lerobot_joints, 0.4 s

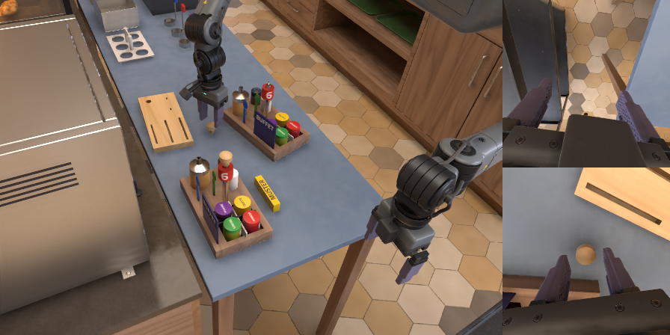R joints 58 50 -108 82 -45 -14 -93, 397 -357 52, 0 0 -100, 54 -84 0, 47. L joints -29 -5 10 129 4 -99 -15, 255 298 179, 0 0 -100, 0 -100 0, 94. Torso joints 629. Base. Camera 698 591 851, -30 -64 -71, -92 38 5
{"right_j1.pos": 58.5, "right_j2.pos": 50.0, "right_j3.pos": -107.9, "right_j4.pos": 81.7, "right_j5.pos": -45.1, "right_j6.pos": -13.8, "right_j7.pos": -93.4, "right_grip.pos": 50, "left_j1.pos": -29.3, "left_j2.pos": -5.3, "left_j3.pos": 10.4, "left_j4.pos": 128.8, "left_j5.pos": 3.6, "left_j6.pos": -99.1, "left_j7.pos": -15.2, "left_grip.pos": 100, "t1.pos": 628.6, "forward.pos": 0.0, "left.pos": 0.0, "turn_left.pos": 0.0}

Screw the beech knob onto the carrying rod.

{"right_j1.pos": 55.9, "right_j2.pos": 47.2, "right_j3.pos": -108.3, "right_j4.pos": 76.5, "right_j5.pos": -42.2, "right_j6.pos": -12.6, "right_j7.pos": -95.0, "right_grip.pos": 50, "left_j1.pos": -29.3, "left_j2.pos": -5.2, "left_j3.pos": 10.4, "left_j4.pos": 128.8, "left_j5.pos": 3.6, "left_j6.pos": -99.1, "left_j7.pos": -15.1, "left_grip.pos": 100, "t1.pos": 628.7, "forward.pos": 0.0, "left.pos": 0.1, "turn_left.pos": 0.0}
